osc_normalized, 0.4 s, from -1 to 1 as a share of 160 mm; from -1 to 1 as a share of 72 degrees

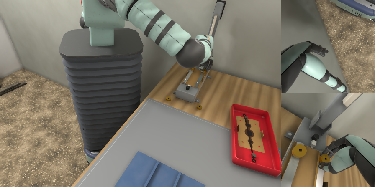R 496 -135 840, -2 0 -100, 89 45 -2, 18, tips 11 24 104, 20 54 106, 5 55 105. L -102 383 500, -68 30 -67, -70 -1 71, 81, tips 13 10 103, 18 -89 104, 3 -89 105. Base. Camera -2 -906 1366, 15 75 -64, 98 -17 3

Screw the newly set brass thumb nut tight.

[0.003, 0.000, 0.004, -0.002, -0.004, -0.680, 0.95, 0.005, 0.066, -0.023, -0.004, -0.039, -0.015, 0.000, -0.035, -0.016, 0.000, 0.000, 0.000, 0.000, 0.000, 0.000, -1.00, 0.000, 0.000, 0.000, 0.000, 0.000, 0.000, 0.000, 0.000, 0.000, 0.000, 0.000, 0.000]
